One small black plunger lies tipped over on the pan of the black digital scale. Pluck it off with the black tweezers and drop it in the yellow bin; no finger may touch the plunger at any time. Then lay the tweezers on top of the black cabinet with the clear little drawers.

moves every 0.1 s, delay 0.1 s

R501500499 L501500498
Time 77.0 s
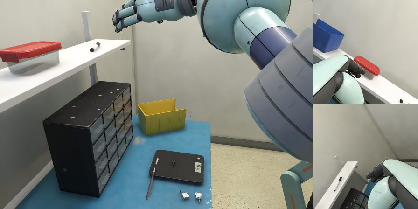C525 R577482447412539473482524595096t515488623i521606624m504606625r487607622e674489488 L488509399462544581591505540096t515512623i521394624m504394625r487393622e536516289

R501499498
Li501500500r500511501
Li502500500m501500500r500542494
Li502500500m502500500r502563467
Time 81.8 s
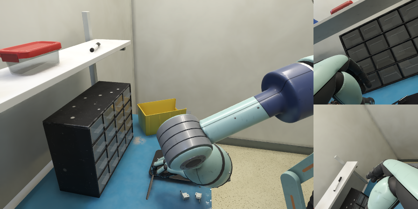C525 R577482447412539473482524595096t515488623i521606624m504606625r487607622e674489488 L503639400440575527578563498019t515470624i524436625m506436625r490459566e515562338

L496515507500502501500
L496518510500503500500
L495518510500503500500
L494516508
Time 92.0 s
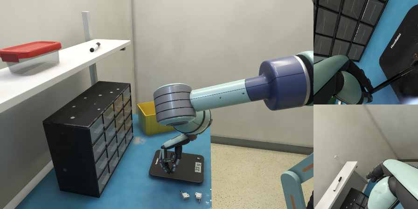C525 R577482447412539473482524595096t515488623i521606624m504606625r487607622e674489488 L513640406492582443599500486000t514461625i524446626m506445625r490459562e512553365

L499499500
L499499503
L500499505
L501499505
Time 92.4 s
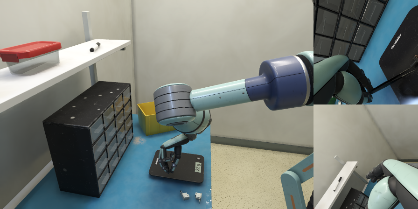C525 R577482447412539473482524595096t515488623i521606624m504606625r487607622e674489488 L512640407492582443599500486000t514461625i524447626m506445625r490459562e513553365

L501499504
L501500503
R501499498 L501500501
hold
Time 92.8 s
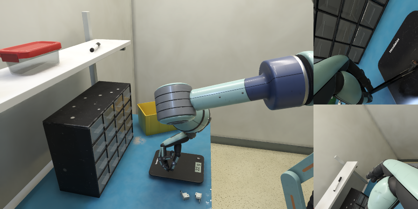C525 R577482447412539473482524595096t515488623i521606624m504606625r487607622e674489488 L512640409492582443599500486000t514461625i524447626m506445625r490459562e513554367

L501499499
hold
hold
L501500499t501489496i499505498m500505498
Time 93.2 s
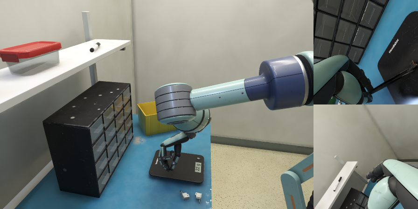C525 R577482447412539473482524595096t515488623i521606624m504606625r487607622e674489488 L512640409492582443599500486000t514461625i524447626m506445625r490459562e513554367

L501501499t503479492i498509496m500510496r500500499
L501501499t504470485i497514493m499514492r500500497
L501501499t505470485m499514492
Li496514494r500500497
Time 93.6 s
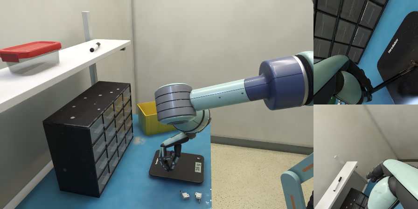C525 R577482447412539473482524595096t515488623i521606624m504606625r487607622e674489488 L512640409492582443599500486000t514458624i524448625m506446625r490459560e513554368

Lr500499497
L501497499
L501493498
L500488498m496514492r500499499
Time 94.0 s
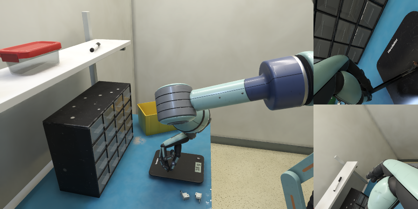C525 R577482447412539473482524595096t515488623i521606624m504606625r487607622e674489488 L513640409492582443599500486000t514458624i523448625m509446625r490458557e513554368

L500485499
L501484499
L501484498
L501487498
